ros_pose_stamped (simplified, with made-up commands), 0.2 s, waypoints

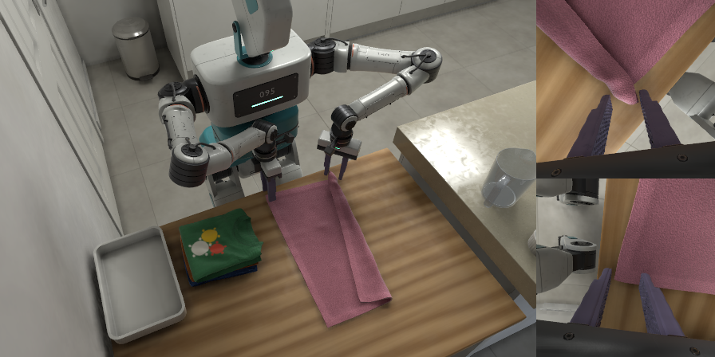R 250 -48 832, 10 0 -99, 99 -5 10, 40. L 272 185 830, -2 -1 -100, -74 -67 2, 40. Base. Camera 1021 -394 1952, -57 26 -78, 43 90 -2
right_pose: {position: {x: 0.2499, y: -0.0484, z: 0.8321}, orientation: {x: 0.722, y: 0.690, z: 0.035, w: 0.037}}
right_gripper: {position: 0.0400}
left_pose: {position: {x: 0.2719, y: 0.1855, z: 0.8305}, orientation: {x: 0.914, y: -0.407, z: -0.008, w: 0.007}}
left_gripper: {position: 0.0396}
base: {forward: 0.0000, left: 0.0000, turn_left: 0.000}

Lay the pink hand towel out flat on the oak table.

right_pose: {position: {x: 0.2479, y: -0.0484, z: 0.8471}, orientation: {x: 0.723, y: 0.689, z: 0.035, w: 0.037}}
left_pose: {position: {x: 0.2721, y: 0.1875, z: 0.8465}, orientation: {x: 0.913, y: -0.406, z: -0.016, w: 0.011}}
